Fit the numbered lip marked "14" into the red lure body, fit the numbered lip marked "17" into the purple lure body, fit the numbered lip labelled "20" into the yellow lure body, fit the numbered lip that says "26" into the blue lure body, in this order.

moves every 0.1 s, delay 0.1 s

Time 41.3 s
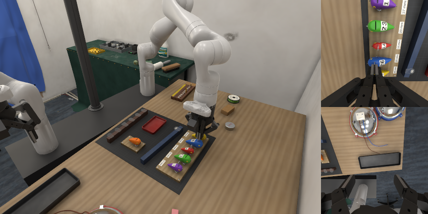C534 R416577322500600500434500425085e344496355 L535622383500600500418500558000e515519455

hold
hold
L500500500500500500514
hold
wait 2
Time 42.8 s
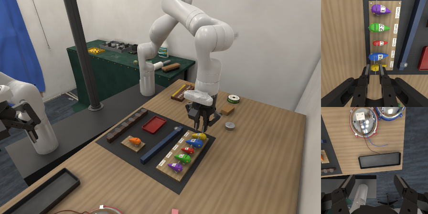C534 R416577322500600500434500425085e344496355 L535609384500600499419500558020e514514460

L502463516501500500540
L501473513500500500540
L501482509500500500540
L500491505501500501530
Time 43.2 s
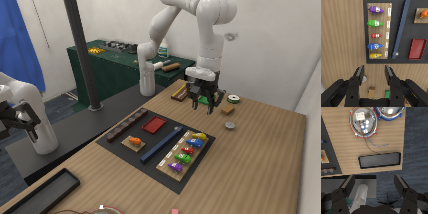C534 R416577322500600500434500425085e344496355 L537594391500600499418501558060e512508466

L500496501
hold
L500501500
hold
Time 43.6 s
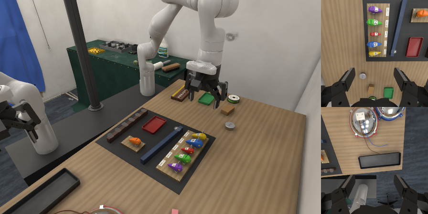C534 R416577322500600500434500425085e344496355 L537592391499600500418499558085e513508466

hold
hold
hold
hold
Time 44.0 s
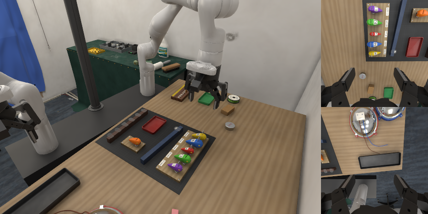C534 R416577322500600500434500425085e344496355 L537592392499600500418499558085e513508466

hold
hold
hold
hold
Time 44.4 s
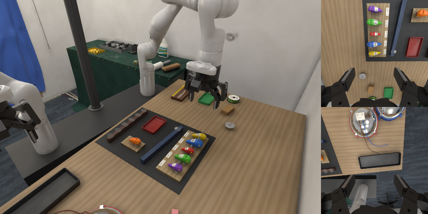C534 R416577322500600500434500425085e344496355 L537592392499600500418499558085e513508466

done
